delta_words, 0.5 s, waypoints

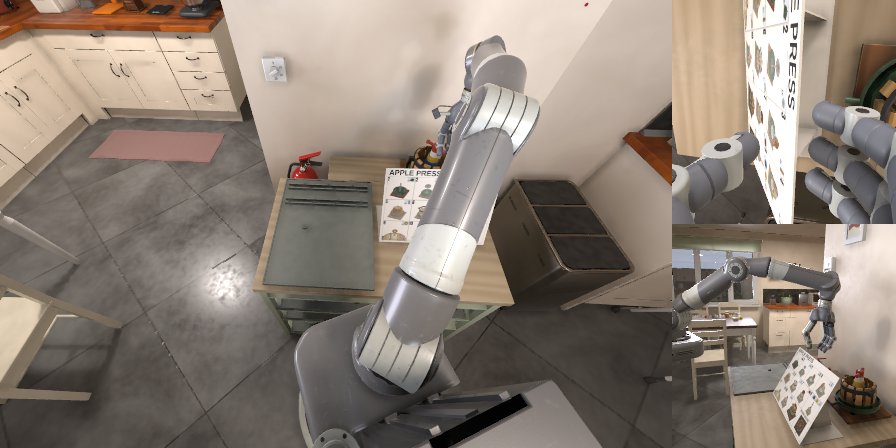R 389 575 697, -1 99 -17, 6 17 98, 38, tips 0 -32 176, 30 30 178, 0 30 179, -30 30 178. Base. Camera 908, 0 81 58, 100 0 0

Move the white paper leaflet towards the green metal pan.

R right 11 up 29 near 109 tipaway 6 open 21t500490500i500510500m500510500r500509500 B500500500
